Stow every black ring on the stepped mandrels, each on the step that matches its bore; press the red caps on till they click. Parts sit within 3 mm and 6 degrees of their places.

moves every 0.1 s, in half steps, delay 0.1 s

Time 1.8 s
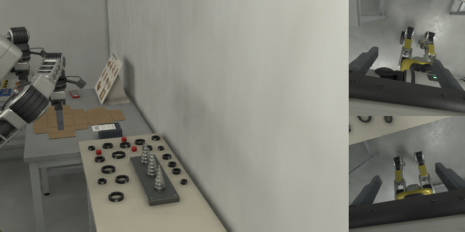C521 R404648603500600500526500403110e403607532 L363633643500600501526501404110e324603699

hold
R500496500 L500496500
R500484500e500484500 L500484500e500484500
R500468500e500466500 L500468500e500466500
R500454500e500456500 L500454500e500456500
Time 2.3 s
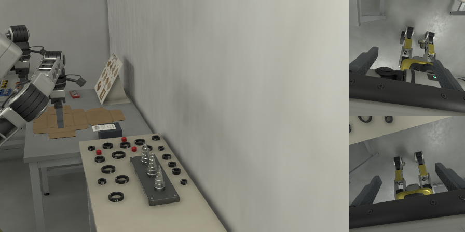C521 R404645603500600500526500403110e403606532 L363630643500600501526500404110e324602699

R500448500e499456502 L500448500e501454498
R500450500e499456502 L500450500e501456498
R500454500e499456502 L500454500e501458498
R500460500e500458500 L500460500e500460500
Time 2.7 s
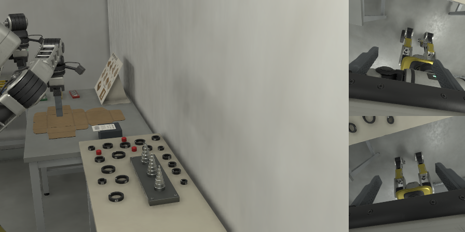C521 R404635603500600500526500403110e403596532 L363619643500600501526501404110e324592698

R500462500e500460500 L500462500e500460500
R500462500e500460500 L500462500e500460500
R500462500e500460500 L500462500e500460500
R500468500e501462498 L500468500e499462502
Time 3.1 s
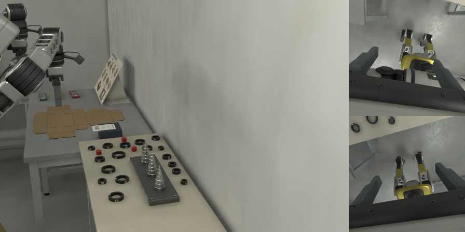C521 R404626603500600500526500403110e403587532 L363611643500600501526501404110e325584698

R500484500e504474498 L500484500e499474504
L500496500
hold
hold
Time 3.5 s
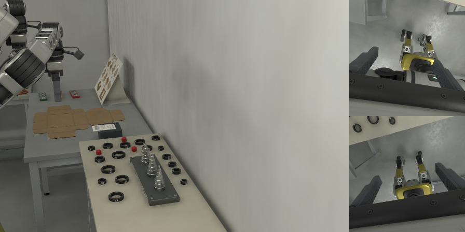C521 R404623603500600500526500403110e404582532 L363608643500600501526501404110e324578699

hold
hold
B505500501
B516500503
B531500506
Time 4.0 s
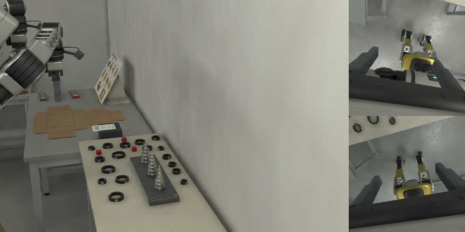C521 R404623603500600500526500403110e404582532 L363608643500600501526501404110e325578699

B545500508
B555501510
B560501511
B560501511
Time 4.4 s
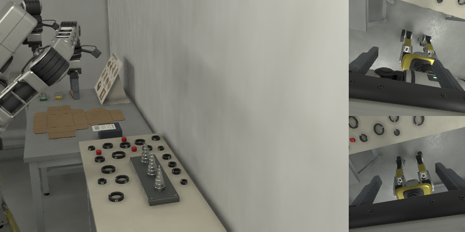C521 R421623609500600500528500404110e422582538 L379608649500600501529501404110e339578704

B556500510
B549500509
B538500507
B525500505
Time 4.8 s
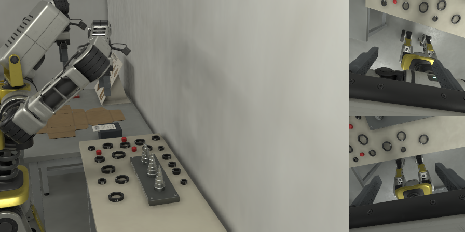C521 R444623619500600500531500405110e447582548 L401608658500600501532501405110e359578711

hold
hold
hold
hold
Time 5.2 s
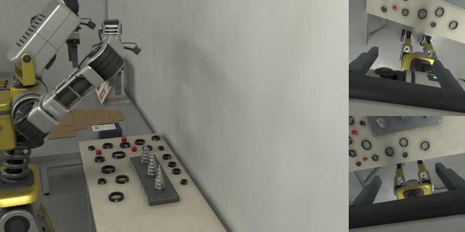C521 R450623622500600500532500405110e453582551 L406608660500600500532501405110e364578713

hold
hold
hold
hold
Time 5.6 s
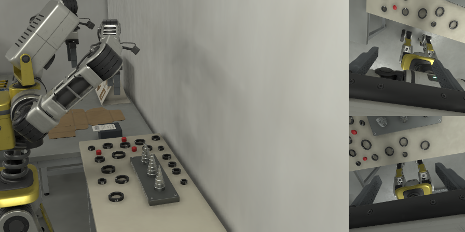C521 R449623622500600500532500405110e453582551 L406608660500600501532501405110e364578713

hold
R494526511501498498487 L517522518500498500485
R488556523502496497474 L534544535500498500470
R485580531502492494500 L546564549500496500500
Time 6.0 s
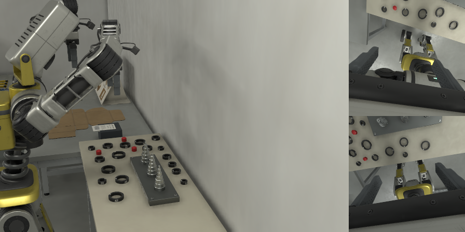C521 R449625623501600501532501405101e454582551 L407609661500600501533501406107e364579714

R486592532504488491487e516520522 L551576553500494500485e510540530
R485596531507484490500e515522524 L549582551500492500500e507540528
R485598531507484490500e516524529 L549582551500492500500e508540526
R485598534508484489500e514524535 L551584553500492500500e512540524
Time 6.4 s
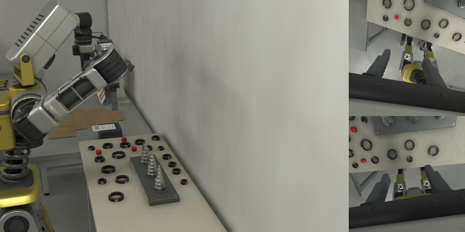C521 R446644629506600504540501409071e457587557 L417625672500600500537501407065e367588720

R485598534508482489500 L551584553501492498500e512540521
R485596531508482489500 L549584551501490498500e514538518
R485596531507482488500 L549584549501490498500e515534516
R485596531508482486500 L550584550501490498500e518532513
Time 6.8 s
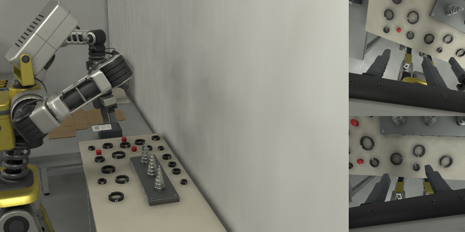C521 R442665636513599511552502414071e460593565 L428643683499600500542501409065e370596725

R486596532510482487500 L549584551498490499500e517532510
R486596529508482489500 L549584551498490499500e521530508
R486598529507484490500 L550584550501490498500e526526505
R486596529507486490500 L550586550501490498500e532524501
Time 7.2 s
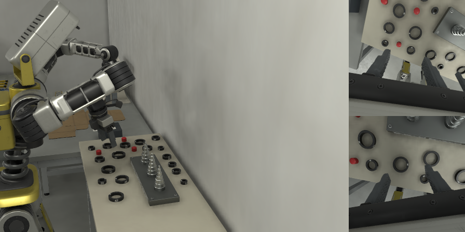C521 R439686643520596518563501422071e460600578 L438661694499600500549500413065e374603727

R488592526507488490500 L550586550501490498500
R490576520505490494500 L549584551501492498500e536540502
R494556515504494495500 L549584551501492498500e539548501
R497530508 L549584549500490497500
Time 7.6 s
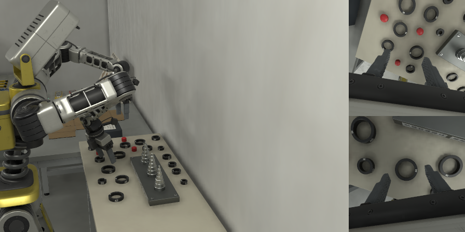C521 R436706648524594525570501429071e459612589 L448680705499600500555501416065e381610727

L550586547500492497500
R501500498 L549586549501492498500
L547584545500492500500
L538570536
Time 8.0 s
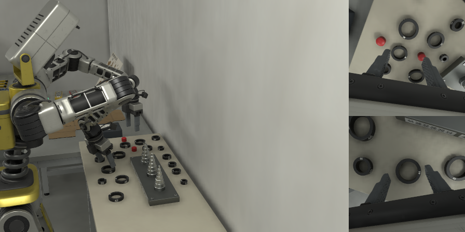C521 R436709649525593526571500429071e459615591 L458699716499600500560500420065e391619726

L527552525501496498500
L516526512
R500500500500498500500 L508508503
L503500500
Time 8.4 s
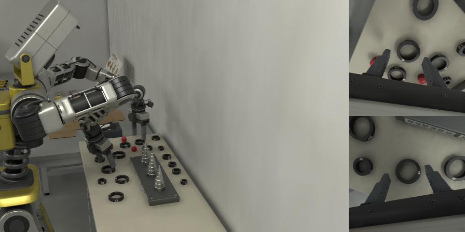C521 R436709649525593526571500429071e459615591 L464710721499600500562501422065e398626723

hold
R500504500
R501522498
R501540498e506542502
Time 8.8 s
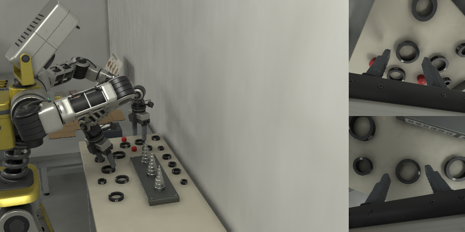C521 R436710649525593526571500430071e459615591 L464710721500600500562500422065e398626723

R500534500e510548497
R500520500500502500476e508536493
R500508500 Le504496498
R500504500
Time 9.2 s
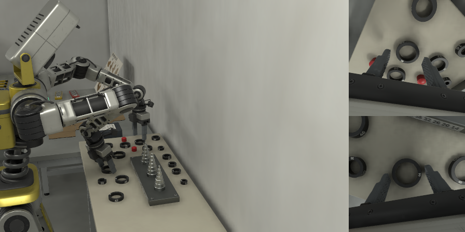C521 R436716649525593526571500430069e460623591 L464710721500600500562500422065e398626723

hold
hold
hold
R503494500
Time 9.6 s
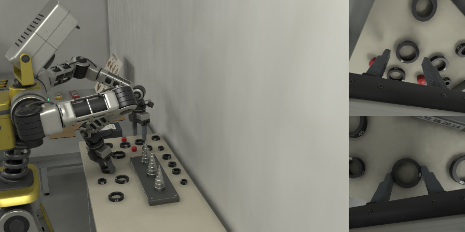C521 R436717649525593525571500429057e460623591 L464710721500600500562500422065e398626723

R507472500
R518446503
R537428507500502500500
R556424509500504500500
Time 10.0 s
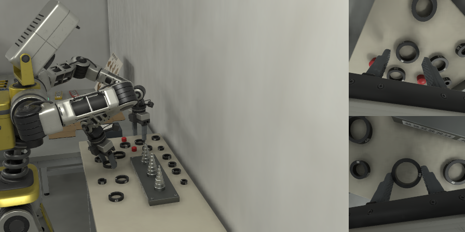C521 R439709650525593526571500429057e461619589 L464710721500600500562500422065e398626723

R569426511500504500500
R575430513500506500500
R578434516500506500500
R581438515498506499500
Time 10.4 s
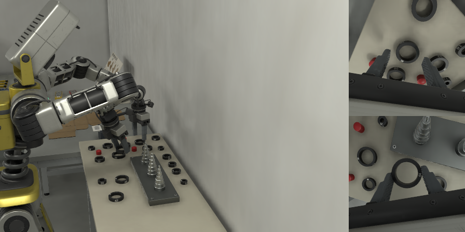C521 R454693652526593524568500427057e463609580 L464710721500600500562500422065e398626723

R584446515
R582456514501504498500
R564482510
R542504507500502500500
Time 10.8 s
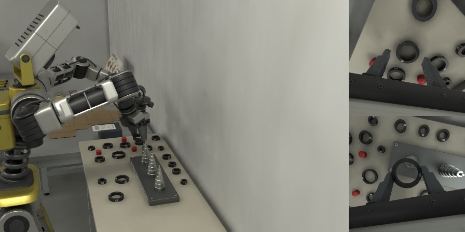C521 R471683656527593523566500425057e464607576 L464710721500600500562500422065e398626723

R519508504500502500500
R504504501
hold
hold
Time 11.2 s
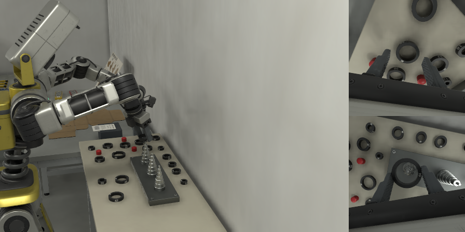C521 R475684656527593523565500424057e464609576 L464710721500600500562500422065e398626723

R500516500
R500536500
R498556499
R498566499
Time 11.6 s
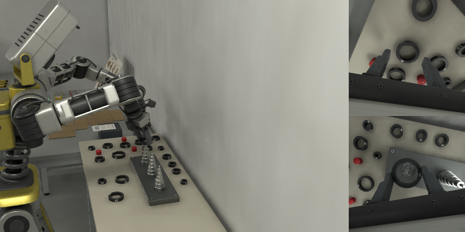C521 R475689656527593523565500424057e465611576 L464710721500600500562500422065e398626723

R500570500
R500568500
R500552500
R500534500
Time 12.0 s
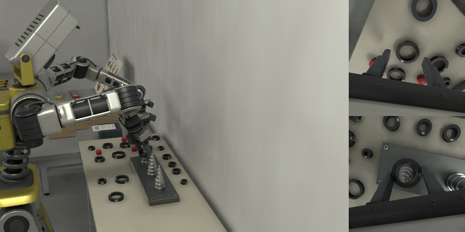C521 R474704656527594523565500424057e465619579 L464710721500600500562500422065e398626723

R500522500
R500518500
R500518500
R500518500
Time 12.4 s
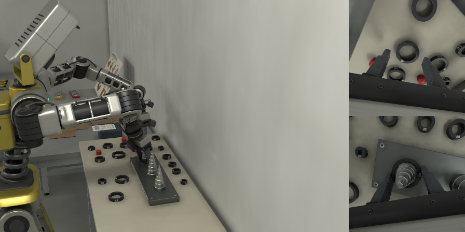C521 R474709656527593523565500424057e465623580 L464710721500600500562500422065e398626723

R500510500
hold
hold
R500502500500500500510 L500522497
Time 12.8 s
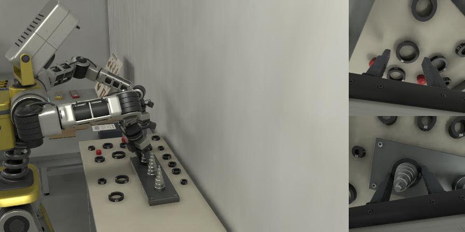C521 R474711656527593523565500424057e465624581 L464710721500600500562500422065e398626723

L501540496
L501536496
L501518498498500499476
L500508500
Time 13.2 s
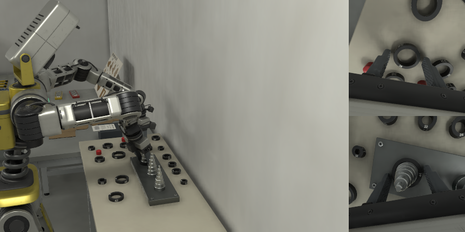C521 R474711656527593523565500424067e465624581 L464717721500600500562500422065e399629722

R501496498 L500504500500500500500
R499474494499500502500
R496450489496502505500 L500502500
R488442466494504511500
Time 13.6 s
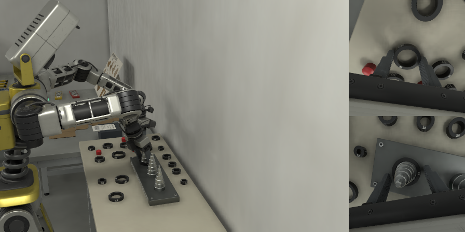C521 R474708655526594523565500424067e465623580 L464717721500600500562500422051e400629722

R476448442490508517503 L501498498
R470464420485510524500 L501482488
R463480408483510527500e508476439 L505460474500502500500
R461494404483512527500e507486440 L510446450
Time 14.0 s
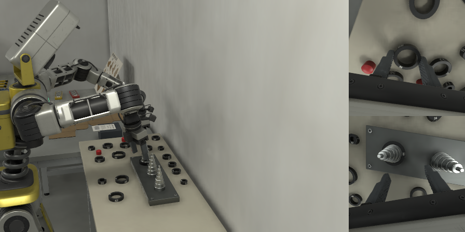C521 R469698642515598513560502420070e467615571 L464715719500600500562500422051e399628722

R462504407481512529500e507500443 L512442427500504500500
R463514408483512530500e506506445 L513444415500506500500
R462518407483512530500e504512444 L514448414500506500500
R462520407481512529500 L513450412499506502500
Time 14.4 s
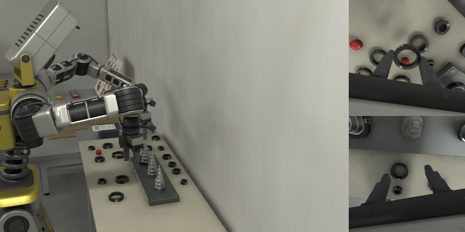C521 R462699622495600500552503415070e469614558 L467703704500600500559500419051e401621721

R462524407481512529500 L514452411499506502500
R462528410483512527500 L514454411500506500500e531470468
R464532414485510524500 L515456409498506499500e531468465
R473532433489508519500 L513456408498506499500
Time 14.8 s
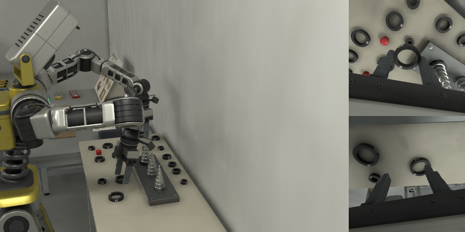C521 R454704602475596489544501410070e469618545 L470693685500600500556500417051e407616715

R482530454492506511500 L513460408500506500500
R491518476495502506500 L515466409
L514474414499504502500
L511490431
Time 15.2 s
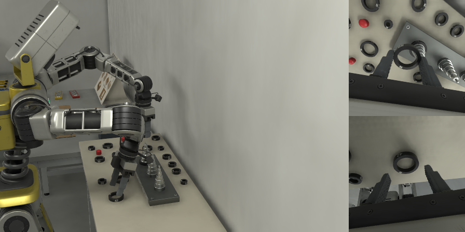C521 R450709594467593485541500409070e469622539 L473685665500600500553500415051e415611706

L506506452500502500500
L503508475
L502504491498502499500
L500500500
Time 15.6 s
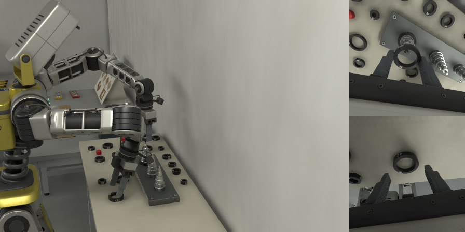C521 R450709594467593485541500409070e469622539 L475685656500600500551500414051e420611699

hold
L500502500
L500522500
L497548500e508516496
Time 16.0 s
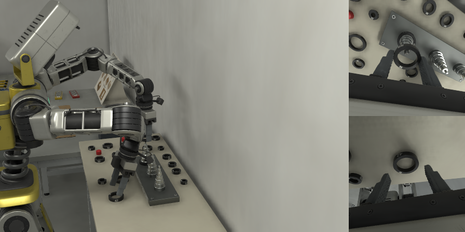C521 R450709594467593485541500409070e469622539 L475686656500600499551499414051e420611700

L497570500
L498580499
L500566500
L500540500
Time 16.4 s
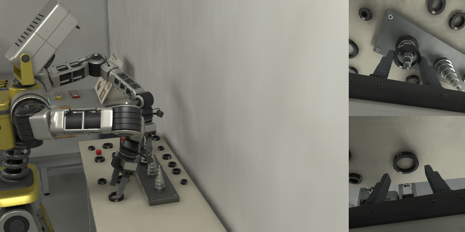C521 R450709594467593485541500409070e469622539 L474701656500600499551500414051e422617699

L500522500
L500518500
L500516500
L500516500
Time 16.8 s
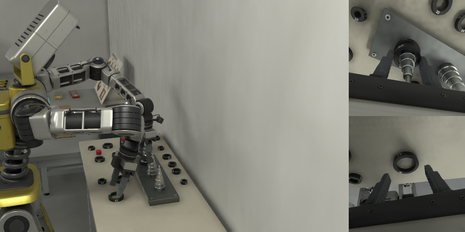C521 R450709594467593485541500409070e469622539 L474706656500600499551499414051e423621698

L500512500
hold
hold
R501522498 L500500500500500500510
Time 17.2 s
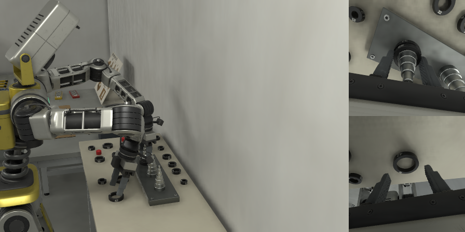C521 R450709594467593485541500409070e469622539 L474708656500600500551500414051e424623698

R501542498
R500538500
R502520501501500498475
R500508500
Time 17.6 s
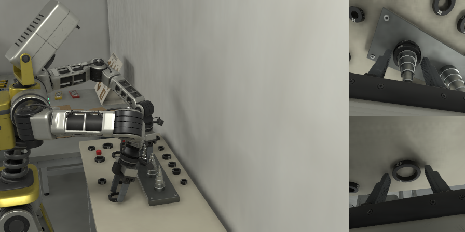C521 R451716594467593485541500409067e469626541 L474708656500600500551500414061e424623698

L500496500
L500472500
L500440500
L498416506501500498500
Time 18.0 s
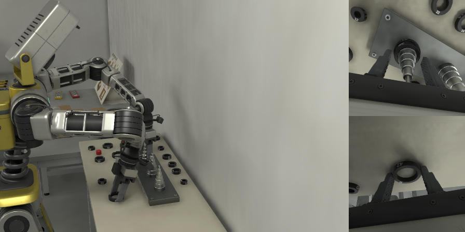C521 R451716594467593486541500409055e469626541 L474704656500600499551499414061e423621698

R501498498 L495408514502498497503e476442515
R507476500 L486422532505498494500
R518448503500502500500 L473442553506498492500
R538428509500506500500e494460491 L464472575507498490500
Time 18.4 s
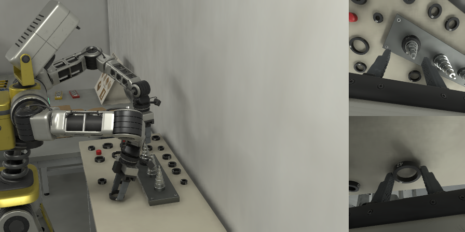C521 R453711594467593486541501409055e469624539 L471685663505600503552500415064e415608705

R559422511497508500500e494456495 L459496589508498489500
R570424512499510502500 L458518591508498489500
R575430513500510500500 L457530588510498487500
R579436514500510500500 L458538586508498486500
